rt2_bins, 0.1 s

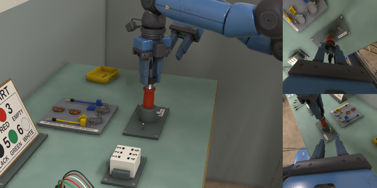R 384 -369 165, 59 49 -64, 65 -76 1, 36. L 492 -235 138, 0 0 -100, -95 -32 0, 31. Base. Camera 816 876 593, -24 -88 -40, -97 24 5

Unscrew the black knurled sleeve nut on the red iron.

0 128 128 128 128 128 128 157 128 128 128 128 128 132 255 128 128 128
